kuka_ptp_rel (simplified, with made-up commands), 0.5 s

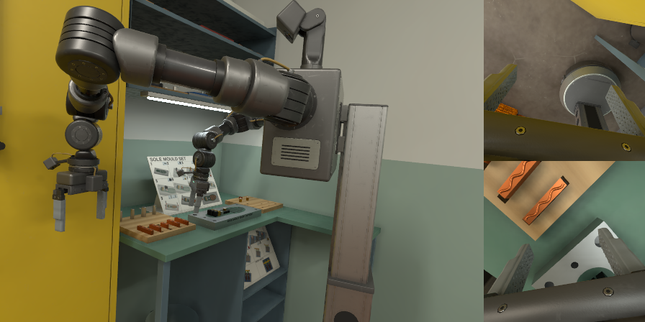R joints 89 30 -116 103 -59 -14 -62, 518 -219 86, 15 3 -99, 67 -74 8, 80. L joints 102 45 -119 100 -68 5 143, 519 362 170, 0 0 -100, 0 -100 0, 110. Torso joints 868. Base. Camera -79 934 409, 32 -94 -9, -94 -33 8

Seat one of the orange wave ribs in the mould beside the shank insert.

R: PTP_REL {A1 -0.71, A2 -13.01, A3 -2.27, A4 -16.43, A5 0.16, A6 11.96, A7 -20.91}
L: PTP_REL {A1 -0.10, A2 -0.01, A3 -0.02, A4 0.01, A5 0.08, A6 -0.09, A7 0.02}
SET_torso({t1 0.9})
